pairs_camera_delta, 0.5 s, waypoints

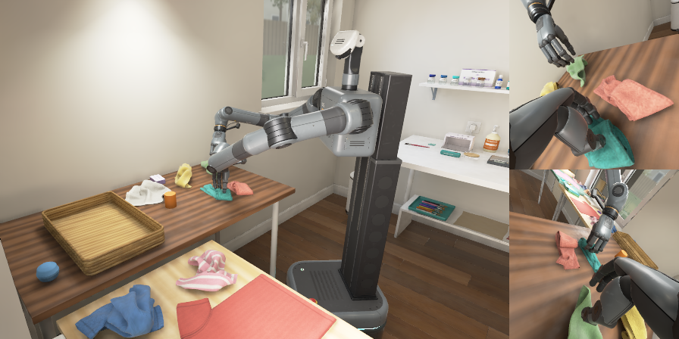R -175 -60 1647, -1 94 35, -16 34 -93, 40, tips 17 18 124, 26 76 124, 6 75 125, -15 75 121. L -143 84 1445, -1 95 31, 27 30 -91, 30, tips 17 -24 124, 26 -70 125, 6 -70 125, -15 -70 121. Base. Camera 1378, 2 -93 -36

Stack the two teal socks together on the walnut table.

R: position x=+0 y=+0 z=+0 grip=+1 thumb thumb_x=+0 thumb_y=+0 thumb_z=+0 index index_x=+0 index_y=+0 index_z=+0 middle middle_x=+0 middle_y=+0 middle_z=+0 ring ring_x=+0 ring_y=+0 ring_z=+0 | L: position x=-1 y=-11 z=-4 rotation rx=+9.6 ry=-0.9 rz=+1.9 grip=+4 thumb thumb_x=+0 thumb_y=+2 thumb_z=+0 index index_x=+0 index_y=-2 index_z=+0 middle middle_x=+0 middle_y=-2 middle_z=+0 ring ring_x=+0 ring_y=-2 ring_z=+0 | base forward=+0 left=+0 turn_left=+0.0
